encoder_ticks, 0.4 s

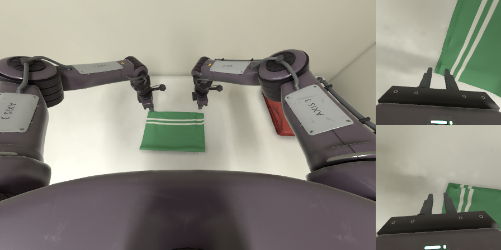R joints 84 2 -125 51 -54 12 46, 600 -65 854, 9 0 -100, -98 -18 -9, 26. L joints 84 27 -116 66 -57 2 -127, 581 206 859, 8 1 -100, -98 -18 -8, 30. Torso joints 821. Base. Head 0 62. Camera 123 2 1513, 47 0 -88, 0 -100 0
3004,2074,622,2629,1432,2183,2572,26,2999,2351,723,2803,1396,2073,607,30,821,0,0,2048,2049,2752

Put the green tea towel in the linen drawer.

3039,2090,615,2676,1420,2198,2419,32,3002,2381,797,2950,1308,2010,874,34,820,0,0,2048,2049,2752
